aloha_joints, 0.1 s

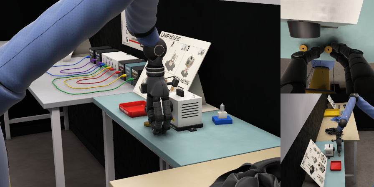R joints 131 17 -121 113 -59 28 -92, 664 4 22, 1 0 -100, 9 -100 0, 17, tips 0 -20 176, 15 21 178, -15 20 178. Torso joints 448. Base. Camera 170 -1401 525, 29 92 -25, 95 -31 -3
[2.280, 0.299, -2.109, 1.978, -1.030, 0.494, -1.601, 0.11, 0.000, -0.020, 0.176, 0.015, 0.021, 0.178, -0.015, 0.020, 0.178, 0.448, 0.000, 0.000, 0.000]

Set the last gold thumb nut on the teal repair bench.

[2.280, 0.299, -2.109, 1.979, -1.030, 0.492, -1.600, 0.19, 0.000, -0.027, 0.176, 0.015, 0.027, 0.178, -0.015, 0.026, 0.178, 0.448, 0.000, 0.000, 0.000]
